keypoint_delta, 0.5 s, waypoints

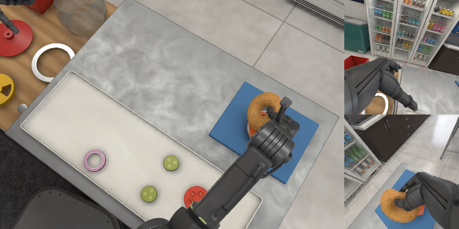R 242 763 292, -16 62 77, 87 46 -19, 5, tips 12 26 104, 13 50 106, 5 37 61, -8 34 54, -18 33 49. L -366 647 501, 75 63 -21, -19 -10 -98, 81, tips 13 10 103, 18 -89 104, 3 -89 105, -11 -90 102, -24 -88 86. Base. Camera 1765, -1 94 35, 100 1 0

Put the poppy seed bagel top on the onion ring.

R516542475527511497521503497t501502500i500499499m500500500r500500499l500500500 L500500500500500500500500500 B500500500
